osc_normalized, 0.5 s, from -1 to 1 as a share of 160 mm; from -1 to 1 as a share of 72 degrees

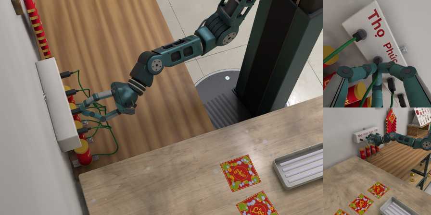R 712 8 214, 97 -22 -4, -17 -85 50, 3, tips 0 -9 151, 8 5 150, -10 5 151. Base. Camera 886 696 1479, -26 -40 -88, -84 54 0

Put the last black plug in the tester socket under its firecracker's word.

[-0.040, 0.012, 0.008, 0.000, 0.000, 0.000, 0.83, 0.000, 0.038, -0.025, -0.042, -0.023, -0.040, 0.042, -0.023, -0.044, 0.003, 0.000, 0.000]
